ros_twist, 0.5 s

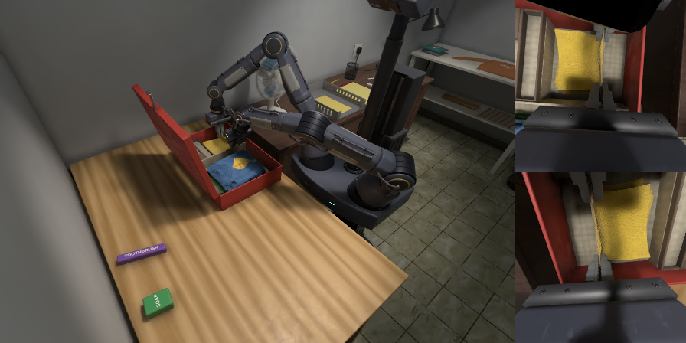R 331 -526 44, 2 6 -100, 100 0 2, 3. L 329 -421 48, 1 -46 -89, -100 0 -1, 4. Base. Camera 888 473 802, -47 -59 -66, -79 61 2

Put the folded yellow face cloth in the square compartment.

right_twist: {linear: {x: -0.019, y: 0.000, z: -0.007}, angular: {x: 0.00, y: 0.03, z: 0.00}}
right_gripper: {position: 0.015}
left_twist: {linear: {x: -0.019, y: 0.002, z: -0.007}, angular: {x: 0.00, y: 0.03, z: 0.00}}
left_gripper: {position: 0.015}
cmd_vel: {linear: {x: 0.000, y: 0.000}, angular: {z: 0.000}}
